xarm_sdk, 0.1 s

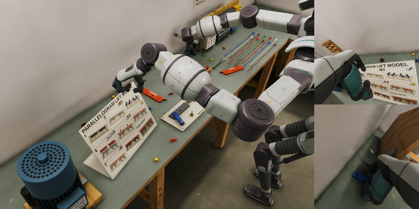R 932 -248 -1, 1 0 -100, -4 -100 0, 8, tips 24 37 133, 26 77 135, 9 54 85. L 662 737 345, 0 0 -100, -78 -63 0, 21, tips 24 -29 133, 25 -87 135, 9 -54 92. Base. Camera -4 1363 1085, 47 -58 -67, -78 -63 0
right.set_servo_cartesian([931.9, -248.0, -1.5, 179.9, -0.5, -2.1])
right.set_gripper_position(60)
right.move_thumb(24.4, 36.5, 132.8)
right.move_index(26.4, 76.8, 134.5)
right.move_middle(8.7, 53.8, 84.7)
left.set_servo_cartesian([661.8, 737.4, 345.2, -179.8, -0.1, -51.1])
left.set_gripper_position(151)
left.move_thumb(23.7, -29.4, 133.1)
left.move_index(25.2, -87.5, 135.3)
left.move_middle(9.0, -54.4, 92.3)
base.move(0.0, 0.0, 0.0)

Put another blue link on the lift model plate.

right.set_servo_cartesian([931.8, -248.0, 3.5, 179.9, -0.4, -2.1])
right.set_gripper_position(0)
right.move_thumb(25.0, 40.0, 131.8)
right.move_index(27.4, 72.8, 133.5)
right.move_middle(8.7, 53.8, 80.8)
left.set_servo_cartesian([662.1, 737.3, 345.0, -179.8, -0.1, -51.1])
left.set_gripper_position(152)
left.move_thumb(24.0, -30.1, 133.1)
left.move_middle(9.0, -54.5, 92.5)
base.move(0.0, 0.1, 0.0)
